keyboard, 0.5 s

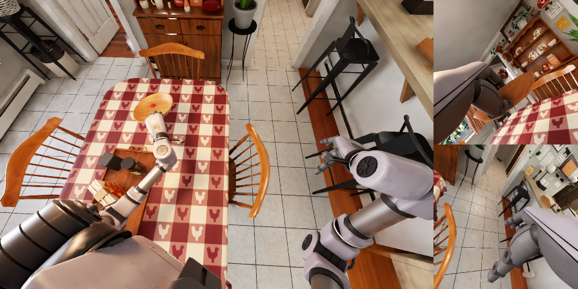R 357 465 154, 0 100 0, 50 0 87, 96, tips 15 -12 123, 26 105 124, 5 106 125, -16 106 122, -40 102 103. L -279 607 407, -28 64 72, 24 77 -59, 0, tips 16 -35 123, 21 -50 124, 5 -47 123, -11 -45 121, -29 -51 109. Base. Head 30 67. Camera 1632, 0 92 39, 100 0 0

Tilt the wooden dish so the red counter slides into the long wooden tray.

L> w1 thumb -1 0 0 ring 0 4 -2 B -96 -61 5.2
